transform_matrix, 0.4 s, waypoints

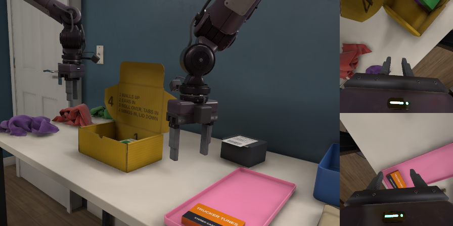R 284 -257 130, 0 0 -100, 95 -32 0, 76. L 335 309 182, 0 0 -100, -86 -51 0, 30. Base. Camera -201 -568 330, 78 60 -19, 62 -78 6
right matrix: 0.317 0.948 -0.001 0.284 0.948 -0.317 -0.001 -0.257 -0.001 0.000 -1.000 0.130; gripper: 0.076
left matrix: 0.509 -0.861 0.002 0.335 -0.861 -0.509 -0.001 0.309 0.002 -0.001 -1.000 0.182; gripper: 0.030
base: 0.000 0.000 0.000

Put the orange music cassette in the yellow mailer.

right matrix: -0.022 1.000 -0.001 0.258 1.000 0.022 0.000 -0.339 0.000 -0.001 -1.000 0.111
left matrix: 0.508 -0.861 0.002 0.335 -0.861 -0.508 -0.001 0.309 0.002 -0.001 -1.000 0.182
